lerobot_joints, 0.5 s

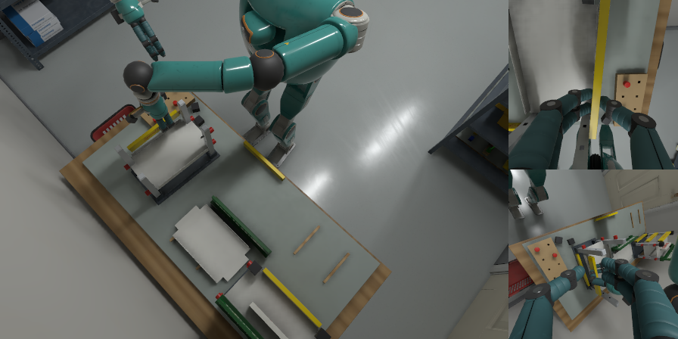R joints 144 69 -119 95 -21 59 138, 469 -90 316, 4 60 -80, 28 76 59, 23, tips 0 -21 145, 12 20 147, -12 20 147. L joints 117 24 -93 49 -65 87 -47, 572 0 162, 0 0 -100, -8 -100 0, 6, tips 0 15 146, 12 -7 147, -12 -8 146. Torso joints 472. Base. Camera 736 526 1092, -25 -23 -94, -70 72 1
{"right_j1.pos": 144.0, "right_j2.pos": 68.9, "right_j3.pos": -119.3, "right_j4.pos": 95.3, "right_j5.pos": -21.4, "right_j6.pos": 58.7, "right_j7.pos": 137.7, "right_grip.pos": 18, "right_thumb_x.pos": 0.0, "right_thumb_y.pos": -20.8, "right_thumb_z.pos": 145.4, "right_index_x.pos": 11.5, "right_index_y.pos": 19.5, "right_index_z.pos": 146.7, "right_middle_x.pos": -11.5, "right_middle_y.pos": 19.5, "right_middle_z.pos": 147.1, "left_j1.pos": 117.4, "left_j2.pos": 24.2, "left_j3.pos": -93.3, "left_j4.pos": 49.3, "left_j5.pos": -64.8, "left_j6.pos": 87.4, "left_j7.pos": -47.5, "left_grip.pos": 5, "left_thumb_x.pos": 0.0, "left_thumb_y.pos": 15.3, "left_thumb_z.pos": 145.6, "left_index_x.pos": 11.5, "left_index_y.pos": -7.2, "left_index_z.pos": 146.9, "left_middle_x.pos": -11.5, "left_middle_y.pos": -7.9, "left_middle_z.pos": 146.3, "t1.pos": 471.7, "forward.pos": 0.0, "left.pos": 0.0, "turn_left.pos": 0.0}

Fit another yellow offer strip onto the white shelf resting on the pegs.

{"right_j1.pos": 144.0, "right_j2.pos": 68.9, "right_j3.pos": -119.3, "right_j4.pos": 95.3, "right_j5.pos": -21.4, "right_j6.pos": 58.7, "right_j7.pos": 137.7, "right_grip.pos": 19, "right_thumb_x.pos": 0.0, "right_thumb_y.pos": -20.6, "right_thumb_z.pos": 145.3, "right_index_x.pos": 11.5, "right_index_y.pos": 19.6, "right_index_z.pos": 146.6, "right_middle_x.pos": -11.5, "right_middle_y.pos": 19.6, "right_middle_z.pos": 147.0, "left_j1.pos": 116.9, "left_j2.pos": 24.2, "left_j3.pos": -93.5, "left_j4.pos": 49.8, "left_j5.pos": -65.1, "left_j6.pos": 86.7, "left_j7.pos": -47.1, "left_grip.pos": 0, "left_thumb_x.pos": 0.0, "left_thumb_y.pos": 1.9, "left_thumb_z.pos": 140.2, "left_index_x.pos": 11.5, "left_index_y.pos": 4.1, "left_index_z.pos": 141.5, "left_middle_x.pos": -11.5, "left_middle_y.pos": 2.1, "left_middle_z.pos": 141.3, "t1.pos": 471.7, "forward.pos": 0.1, "left.pos": 0.0, "turn_left.pos": 0.0}
